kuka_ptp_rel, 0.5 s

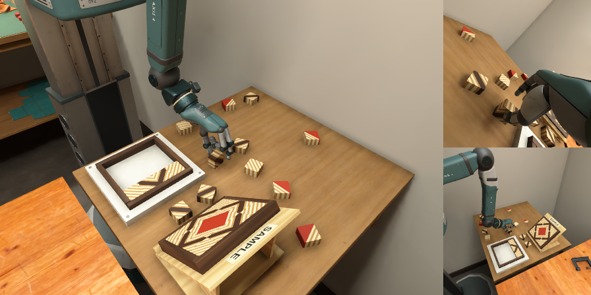R joints -2 72 121 -66 -3, 518 32 47, 28 -2 -96, 96 9 28, 28, tips 15 17 124, 15 76 125, 6 44 74. Torso joints 899. Base. Camera 913 -381 575, -51 54 -67, 73 68 0

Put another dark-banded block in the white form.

PTP_REL {A1 -0.14, A2 -1.09, A3 -1.78, A4 1.52, A5 0.27}
